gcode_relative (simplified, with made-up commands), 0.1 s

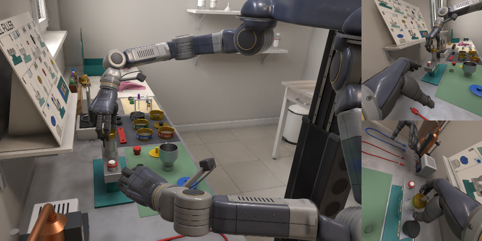R 547 -241 198, -1 0 -100, 43 90 0, 57, tips 15 11 124, 24 82 125, 6 83 125, -10 40 66, -21 39 60. L 471 45 175, -13 -66 -74, -67 61 -42, 96, tips 15 12 123, 21 -106 124, 4 -106 125, -13 -107 122, -28 -104 102. Base. Camera 582 624 619, -28 -87 -40, -96 29 5

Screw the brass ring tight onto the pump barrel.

T1 G91 G1 X0.2 Y0.0 Z-0.7 A0.2 B0.2 C11.3 S56.9
